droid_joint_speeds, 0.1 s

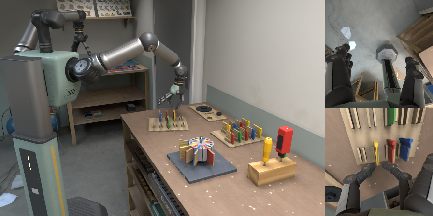R joints -44 130 6 79 -50 44 -5, 495 -556 96, -8 14 -99, -43 89 16, 15, tips 0 -17 145, 23 103 129, 0 15 147, -23 103 129. L joints 141 12 -144 65 -84 60 -149, 606 239 375, 0 0 -100, 0 -100 0, 126, tips 0 76 145, 23 -74 147, 0 -74 147, -23 -74 147. Torso joints 731. Base. Camera -987 -1121 678, 86 38 -35, 40 -92 -1

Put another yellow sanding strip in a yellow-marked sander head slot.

[-0.18, -0.06, 0.07, 0.00, 0.12, -0.11, 0.06, 0.88, 0.000, 0.000, 0.000, 0.000, 0.000, 0.000, 0.000, 0.000, 0.000, 0.000, 0.000, 0.000, 0.00, 0.01, 0.00, 0.01, 0.00, 0.00, 0.00, 0.00, 0.000, 0.000, 0.000, 0.000, 0.000, 0.000, 0.000, 0.000, 0.000, 0.000, 0.000, 0.000, 0.000, 0.000, 0.000, 0.00]
